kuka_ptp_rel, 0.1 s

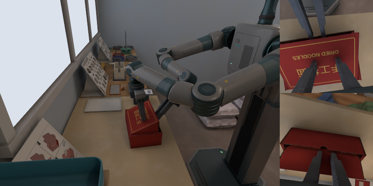R joints 72 8 -97 111 36 -93 98, 579 77 108, 57 5 -82, -9 100 0, 24. L joints 71 19 -71 75 77 -101 58, 665 100 130, -15 -2 -99, -9 100 0, 50. Torso joints 727. Base. Camera 753 860 644, -8 -89 -45, -100 9 1

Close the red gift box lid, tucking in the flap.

R: PTP_REL {A1 -0.26, A2 0.18, A3 -0.31, A4 1.51, A5 -0.56, A6 -1.09, A7 0.74}
L: PTP_REL {A1 -0.65, A2 0.67, A3 -0.06, A4 1.69, A5 -0.83, A6 0.85, A7 0.77}
L: GRIP(36.2)
